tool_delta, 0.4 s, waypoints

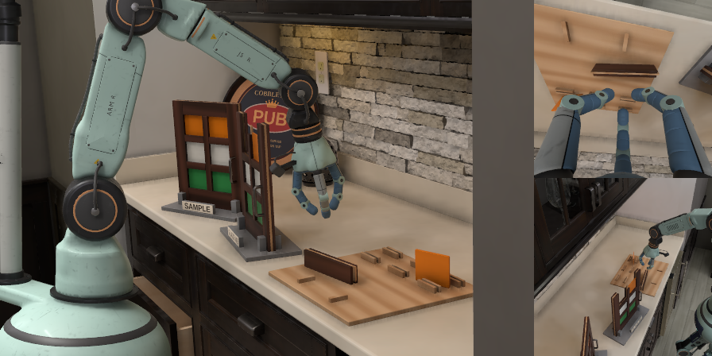R 90 459 1753, 17 98 9, -8 -7 99, 29, tips 0 -23 147, 20 11 147, -20 11 147. Base. Camera 615, -1 22 98, 100 5 0

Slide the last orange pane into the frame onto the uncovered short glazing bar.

R386423548505514487500t500500500i500500500m500500500 B500500500
